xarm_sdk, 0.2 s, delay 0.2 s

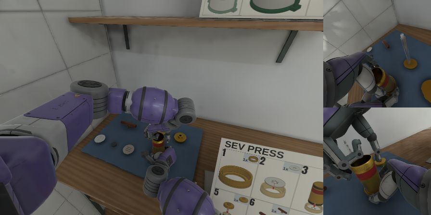R 429 261 28, 35 68 -65, 88 -47 -1, 39, tips 14 9 124, 14 82 125, 6 45 63, -10 44 56. L 433 272 108, 0 0 -100, 23 -97 0, 67, tips 15 -6 124, 24 -87 126, 6 -88 126, -10 -41 66. Base. Camera 107 47 574, 68 43 -59, 54 -84 0
right.set_servo_cartesian([428.9, 261.2, 28.0, -179.3, -49.7, 61.6])
right.set_gripper_position(348)
right.move_thumb(14.1, 9.2, 124.4)
right.move_index(14.5, 82.0, 125.3)
right.move_middle(6.0, 44.9, 62.6)
right.move_ring(-10.1, 43.5, 55.8)
left.set_servo_cartesian([433.4, 271.5, 107.7, 179.8, -0.2, 13.4])
left.set_gripper_position(589)
left.move_thumb(14.9, -6.0, 124.5)
left.move_index(23.9, -87.2, 125.5)
left.move_middle(6.5, -87.8, 125.9)
left.move_ring(-9.7, -40.5, 65.9)
base.move(0.0, 0.0, 0.0)

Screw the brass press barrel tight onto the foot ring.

right.set_servo_cartesian([428.9, 261.3, 27.5, -179.4, -49.7, 61.8])
right.set_gripper_position(215)
right.move_thumb(14.1, 33.4, 121.4)
right.move_index(16.9, 58.1, 121.4)
right.move_ring(-10.0, 43.1, 55.8)
left.set_servo_cartesian([433.3, 271.8, 107.8, 179.9, -0.4, 12.2])
left.set_gripper_position(529)
left.move_thumb(14.9, -11.0, 124.5)
left.move_index(23.9, -82.2, 125.5)
left.move_middle(6.5, -81.8, 124.9)
left.move_ring(-9.8, -40.5, 66.0)
